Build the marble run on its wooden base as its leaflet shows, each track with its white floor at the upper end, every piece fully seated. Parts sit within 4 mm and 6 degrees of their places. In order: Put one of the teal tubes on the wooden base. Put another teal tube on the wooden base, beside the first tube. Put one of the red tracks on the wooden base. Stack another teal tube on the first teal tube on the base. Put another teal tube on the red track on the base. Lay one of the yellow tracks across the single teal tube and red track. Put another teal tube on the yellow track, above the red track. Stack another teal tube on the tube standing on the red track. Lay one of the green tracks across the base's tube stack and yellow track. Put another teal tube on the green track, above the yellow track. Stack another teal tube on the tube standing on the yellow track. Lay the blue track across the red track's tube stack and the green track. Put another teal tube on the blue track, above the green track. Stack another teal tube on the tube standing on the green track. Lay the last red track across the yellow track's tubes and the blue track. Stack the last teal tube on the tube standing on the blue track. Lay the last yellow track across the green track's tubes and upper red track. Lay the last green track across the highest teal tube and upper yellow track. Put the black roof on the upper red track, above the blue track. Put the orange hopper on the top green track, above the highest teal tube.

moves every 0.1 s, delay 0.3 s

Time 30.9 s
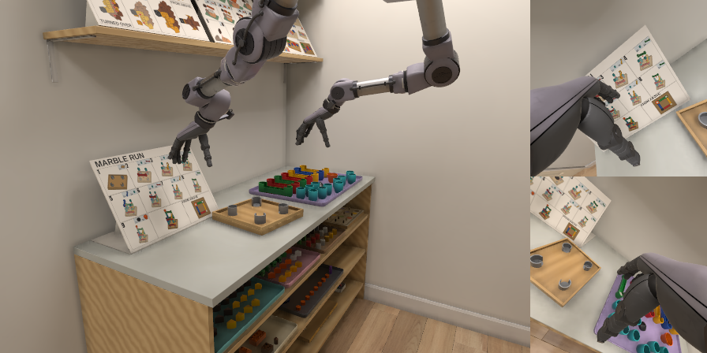C513 R546547598500600500415500552096t515488623i526605624m505606625r484606622l460602603e631482538 L445554546500600500585500448096t515512623i526395624m505394625r484394622l460398603e499469466

hold
B499498502
B496494507
B492489515
B488483523
B484476531
B480470539
B476464546
B473460551
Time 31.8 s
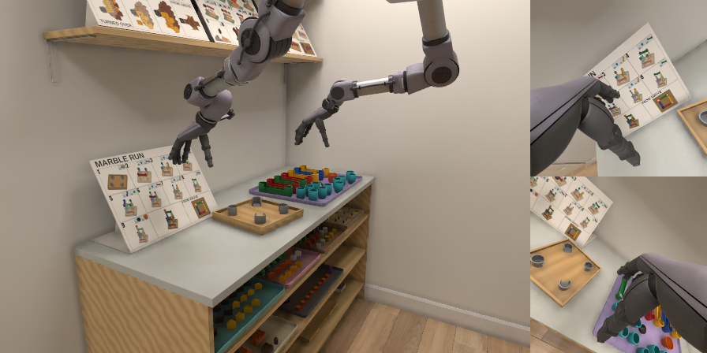C513 R545547599500600500413500549096t515488623i526605624m505606625r484606622l460602603e632482542 L446554544500600500587500451096t515512623i526395624m505394625r484394622l460398603e503469465

B470454558
B469451562
B467447568
B465444571
B462439577
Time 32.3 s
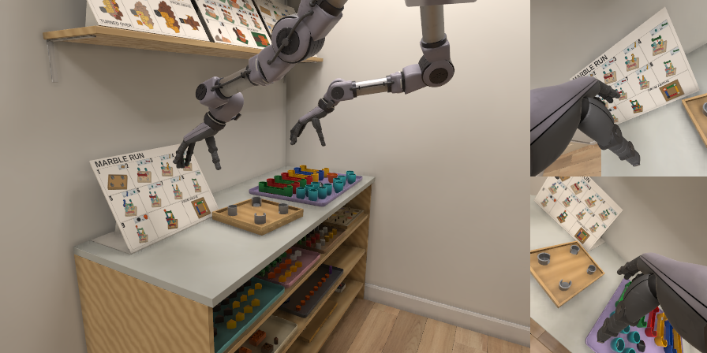C513 R542547603500600500406500534096t515488623i526605624m505606625r484606622l460602603e637482561 L453554532500600500594500466096t515512623i526395624m505394625r484394622l460398603e522470464

B461437578
B461436580
B460434583
B460434584
B460434583
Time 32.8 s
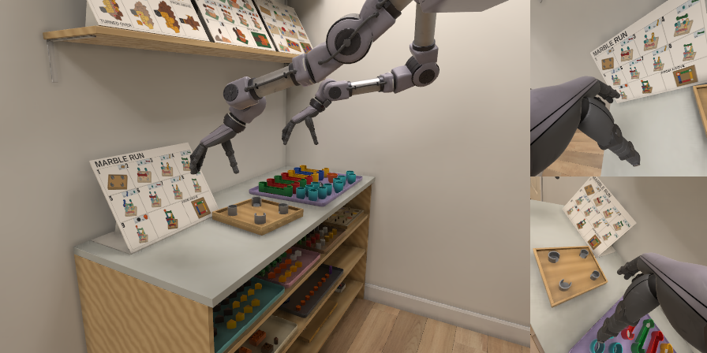C513 R535547608500600500400500509096t515488623i526605624m505606625r484606622l460602603e637482592 L467554517500600500600500491096t515512623i526395624m505394625r484394622l460398603e551470468

B459434584
B460436581
B461437579
B464441574
B465444571
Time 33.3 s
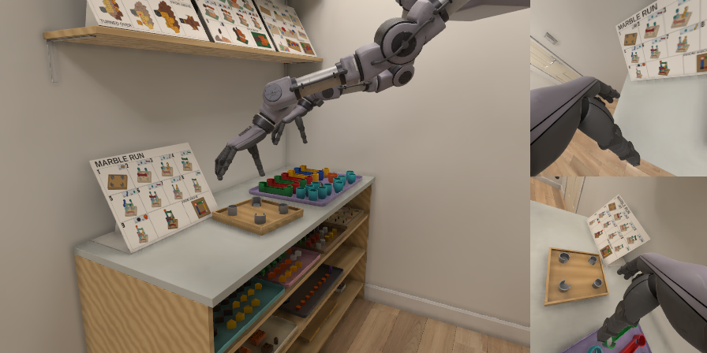C513 R525547611500600501402500480096t515488623i526605624m505606625r484606622l460602603e628482625 L487554504500600500598500520096t515512623i526395624m505394625r484394622l460398603e581470482

B467448567
B470453560
B472456557
B475462549
B478467542
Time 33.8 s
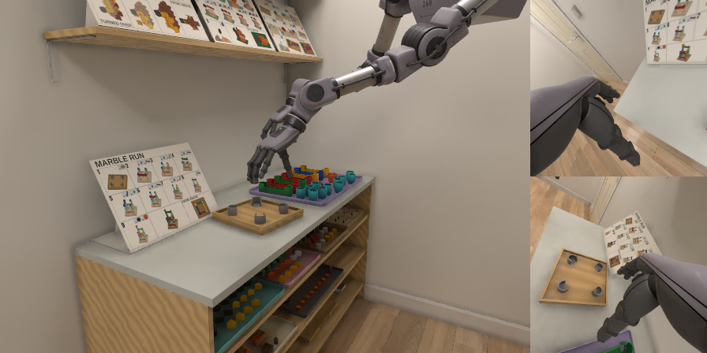C513 R517547611500600501411500455096t515488623i526605624m505606625r484606622l460602603e612482652 L507554499500600500589500545096t515512623i526395624m505394625r484394622l460398603e604470501

B482473535
B485478529
B489485520
B493490513
hold
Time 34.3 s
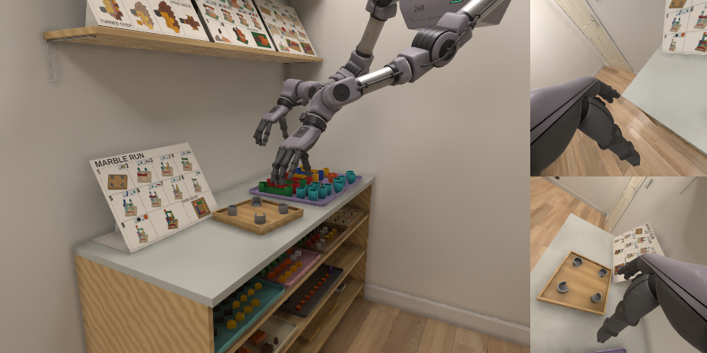C513 R511547610500600501420500440096t515488623i526605624m505606625r484606622l460602603e597482667 L521554497500600500580500560096t515512623i526395624m505394625r484394622l460398603e615470517

hold
hold
hold
hold
hold
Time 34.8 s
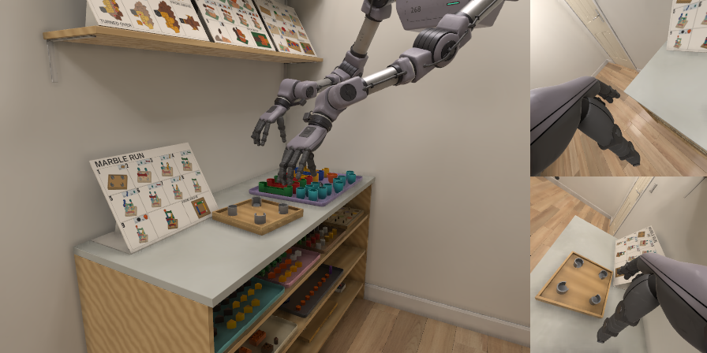C513 R509547610500600500422500437096t515488623i526605624m505606625r484606622l460602603e593482670 L524554497500600500578500563096t515512623i526395624m505394625r484394622l460398603e618470521

R500501500 L500501500
R500505500e500505500 L500505500e500505500
R500512500e500513500 L500512500e501513500
R500521500e500520499 L501521500e499518499
R500526500e501524497 L500527500e492511492
R500526500e501524498 L499526499e492512493
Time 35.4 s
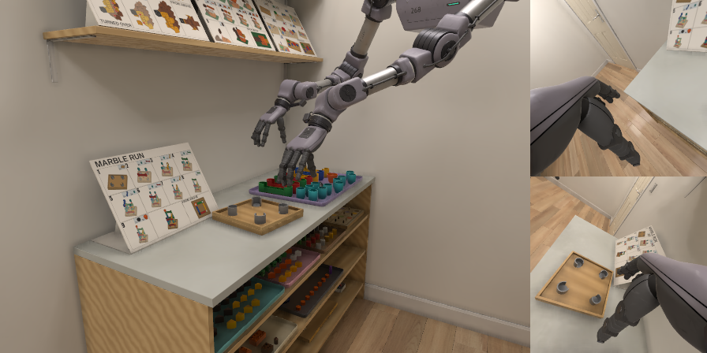C513 R509548610500600500422500437096t515488623i526605624m505606625r484606622l460602603e594482670 L524555497500600500578500563096t515512623i526395624m505394625r484394622l460398603e617470521

R500524500e501524499 L499524499e496517496
R501523501e500522500 L500522500e500522500
R500522500e500522500 L500522500e501523501
R500521500e500522500 L500522500e500521500
R500520500e500521501 L500521500e502525502
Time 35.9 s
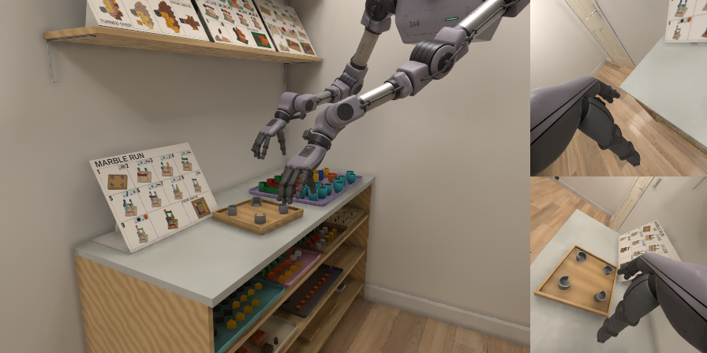C513 R509561610500600500422500437096t515488623i526605624m505606625r484606622l460602603e594493669 L524568497500600500578500563096t515512623i526395624m505394625r484394622l460398603e615477519

R500516500e499519504 L500516500e508534508
R500508500e498512503 Le508526508
hold
hold
hold
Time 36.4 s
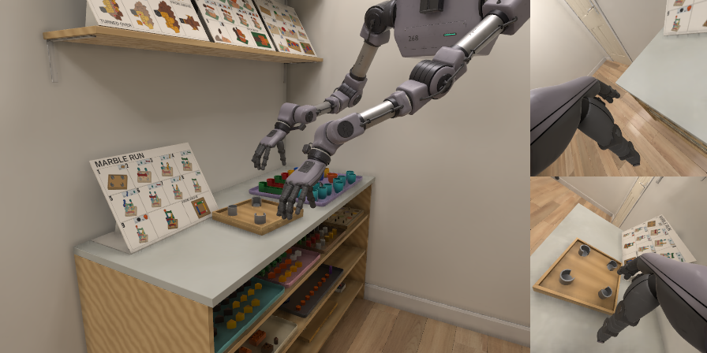C513 R509571610500600500422500437096t515488623i526605624m505606625r484606622l460602603e594504669 L524577497500600500578500563096t515512623i526395624m505394625r484394622l460398603e617491520

hold
R500501500 L500501500
Rr500499500
Rr502482501l501495503
Rr504452489l507468506
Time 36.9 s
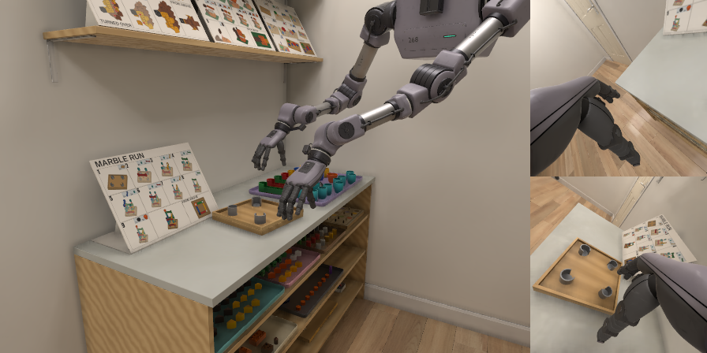C513 R509570610500600500422500437096t515488623i526605624m505606625r484606622l460602603e594505670 L524577497500600500578500563096t515512623i526395624m505394625r484394622l460398603e618493521

Rr505438461l512441488
Rr503456449l511444462
Rr501482457l505470452
Rl501494468
Rr500500493l500500490
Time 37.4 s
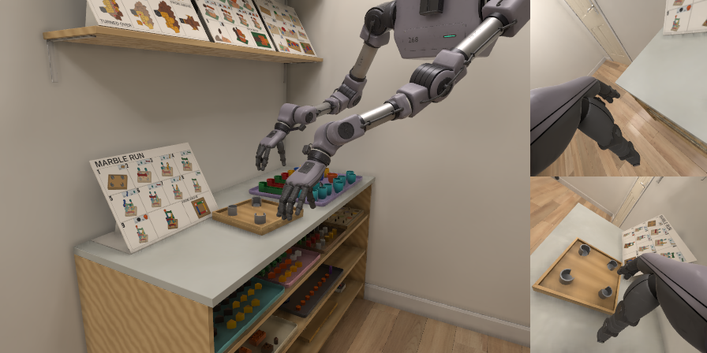C513 R509571610500600500422500437096t515488623i526605624m505606625r489542587l472544592e594505670 L524577497500600500578500563096t515512623i526395624m505394625r484394622l460398603e617493521

Rt500501500i500499500m500499500l500500497 L501501500
R503502502500498500500t500504501i500496501m500495500l500500498 L506505497500500499500
R506503505500496500500t500508501i499493501m500492500 L512511494500499498500
R510506510500492500500t500510501i499490501m500490500 L521519490500498497500
R513509513500489500500t500511500i499489500m500489500 L528526487500497496500
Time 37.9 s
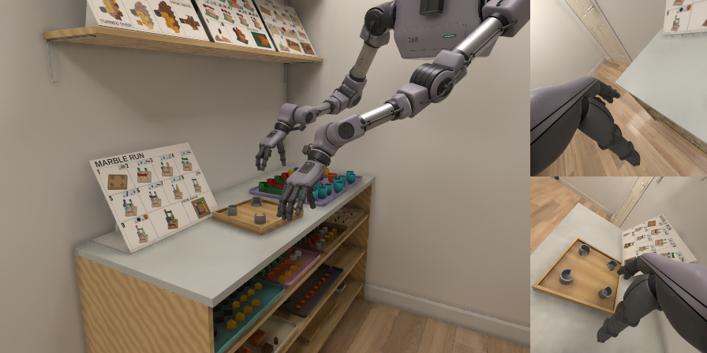C513 R509571610500600500423500436096t515489623i526604625m505605625r489540566l473537560e594505670 L525578497500600500578500563096t515512623i526395624m505394625r484394622l460398603e618494521

R518513517500486500500t500511500i499490500m500489500 L535531485500497495500
R521515519500484500500t500511500i499490500m500489500 L540533482499496494500
R523515521500482500500t500507500i499490500m500489500 L543534483499496493500
R522515521500482499500t500506500i500496500m500495500 L543532484499497493500
R522515521499482499500t500505500i500497500m500495500 L543530484500497494500
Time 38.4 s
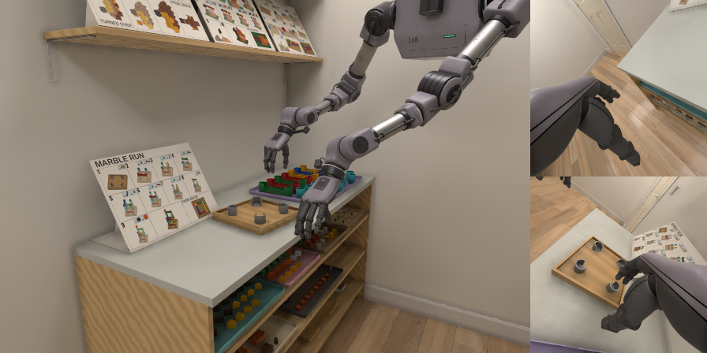C513 R516575616500600500435500424071t515504624i524589626m505590625r489540566l473537559e594500676 L538589491507600500575495566096t515512623i526395624m505394625r484394622l460398603e623498519

R522515520499483499500i500497500 L546530485500497494500
R523515521500483500500t500504500i500498500r500500499 L547529486499497493500
R522515521500482500500t501516498i499491499m500492498r500500497l500500498 L547528486499497493500
R522515521500482499500t500501500i500499500m500499500r500500499l500501500 L547526486499497493500
R522514520500482499500r500500501l500500501 L549526487499497493500
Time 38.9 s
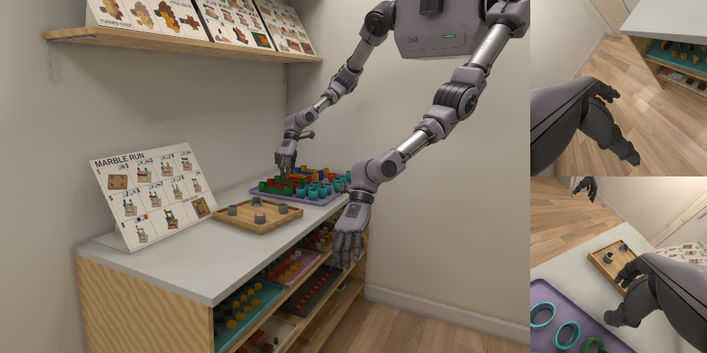C513 R528584627500600500464500407052t515513624i523580626m505580625r489540566l473537559e592490686 L563607482520598500569486571096t515512623i526395624m505394625r484394622l460398603e635507516

R520513517500484500500l500500501 L550524488498498494500
R515510515500487500500 L551523488498498493500
R510507510500491499500m500501500 L552522489499498493500
R506504506500495499500 L551520489499498493500
L553518489499498493500
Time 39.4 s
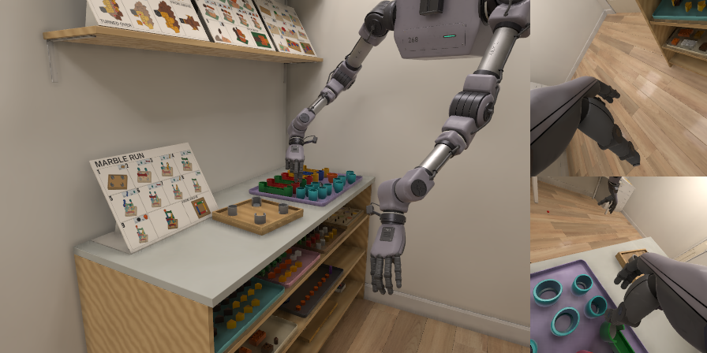C513 R538590636499600500490500400049t515515624i523579626m505579625r489540566l473538560e591487688 L586618476530596499565481574096t515512623i526395624m505394625r484394622l460398603e644511515

R502501501501499500500 L554518490498498493500
L554516491498498493500
L552514491498499493500
L553513492499499493500
L554512492499499493500
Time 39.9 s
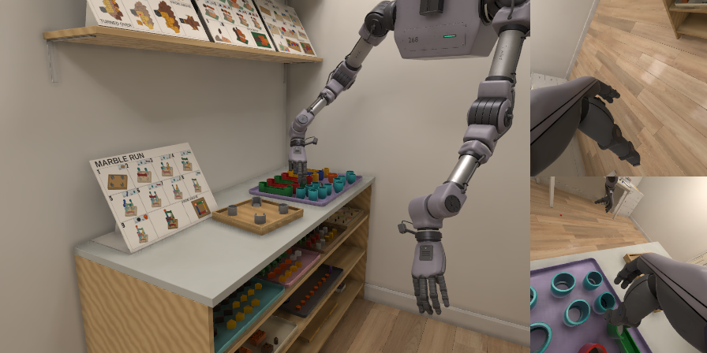C513 R540592638500600500497500400050t515514624i523579626m505579625r489540566l473538559e590487688 L613628471541591498559475577096t515512623i526395624m505394625r484394622l460398603e657515513

L548509493499499493500
L538506494499499495500
L524504496499500497500
L515502498499500498500
L508501499
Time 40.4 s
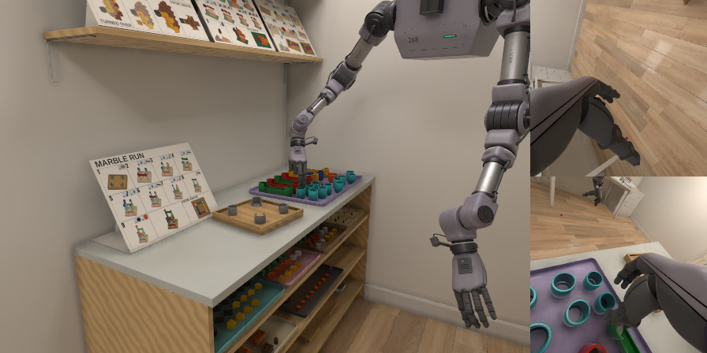C513 R541592638500600500497500400050t515514624i523579626m505579625r489540566l473538559e591487688 L640634467552585497554470578096t515512623i526395624m505394625r484394622l460398603e669518513

hold
hold
hold
hold
hold
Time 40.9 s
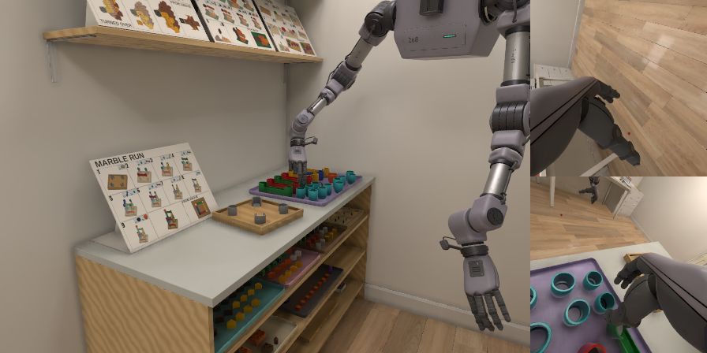C513 R540591638500600500497500400050t515514624i523579626m505579625r489540566l473538559e591487688 L645634466554584496553469579096t515512623i526395624m505394625r484394622l460398603e673518513

R500513498499500500500
R501526497
R502529496
R501522498t500502500i500498500m500498500
R499514500t500505500i500495500m500495500
R499509500t500505500i499494500m500495500
Rt500505500i499494500m500495500
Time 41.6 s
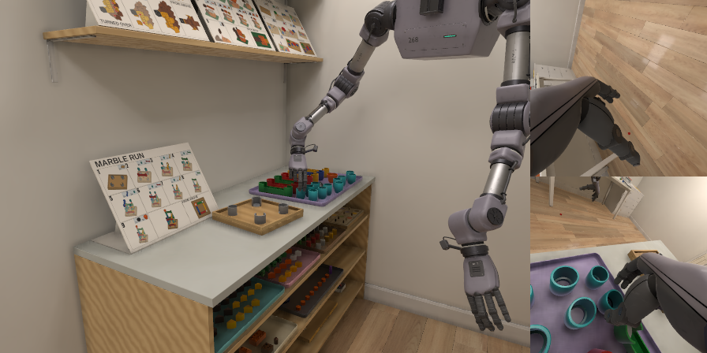C513 R541601637500600499497499400050t515514624i523579626m505579625r489540566l473538559e593495682 L646634465554584496553469579096t515512623i526395624m505394625r484394622l460398603e673518513

Rt500504500i499494500m500495500
R500500500t500504500i499494500m500495500
Rt500504500i499493500m500495500
Rt500501500i500498500m500499500
Rt500508499i500496499m500497499r500500499l500500499
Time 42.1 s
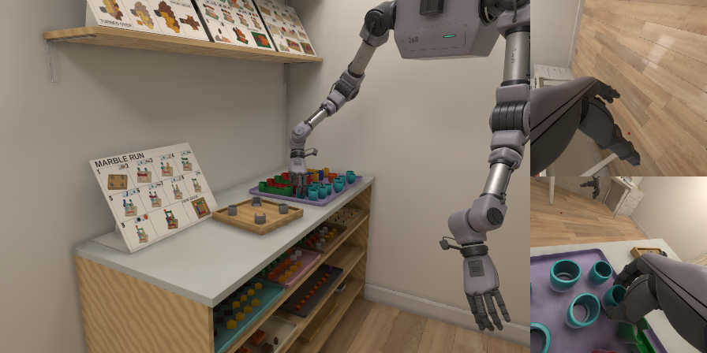C513 R540604637500600500497500400036t515520624i523571626m505572625r489540566l473538559e593499678 L645634466554584496553469579096t515512623i526395624m505394625r484394622l460398603e673518513

R500499500t501517496i499493497m500494497r500500497l500500497
R500493500t502522495i499490497m500491497
R500485500t502520495i499490497r500500497
R500474501t502520495i499488497m500490497r500500497l500500498
R498465500l500500498
R491460494t502520495r500500497l500500498
R481461485r500500497l500500498
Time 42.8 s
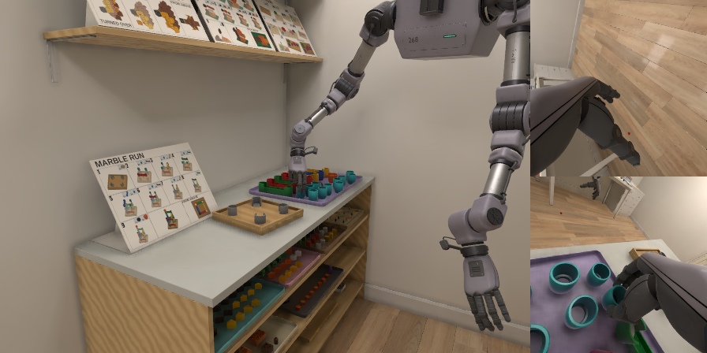C513 R541601637500600500497500400032t515522624i522568625m505570625r489540563l473538557e593496680 L645634465554584496553469579096t515512623i526395624m505394625r484394622l460398603e673518513

R468476475
R459491468r500501497l500501498
R455500464
R454500463
R453500464r500501499l500501499
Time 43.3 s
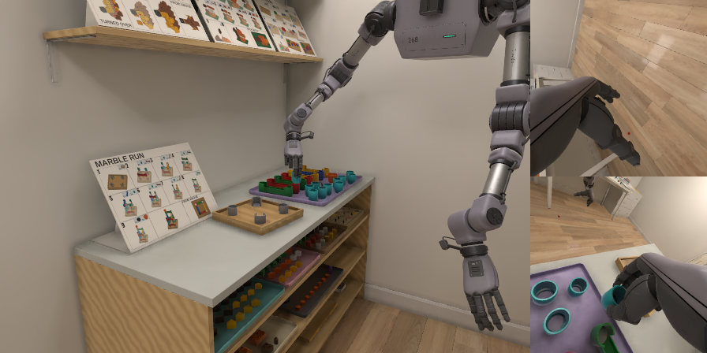C513 R533584632500600500497500400032t515522624i522568625m505570625r489540559l473538554e586485688 L645634466554584496553469579096t515512623i526395624m505394625r484394622l460398603e673518513

R454500464
R455501465
R456500465r500501499l500501499
R462500470
R470500476
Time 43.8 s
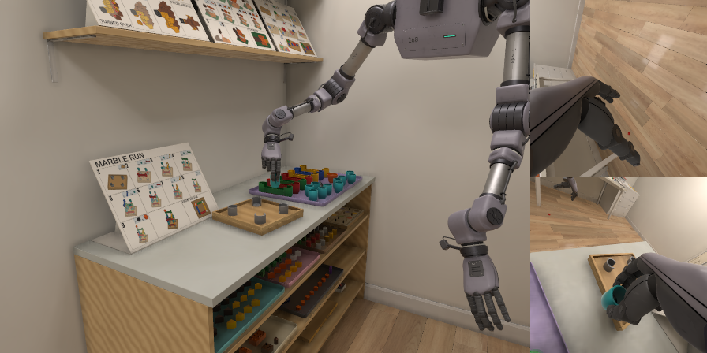C513 R510584614501600499497499400032t515522624i522568625m505570625r488542556l472539552e576502664 L645634466554584496554470579096t515512623i526395624m505394625r484394622l460398603e673518513

R481500485
R489500492
R496500498
hold
R500500500
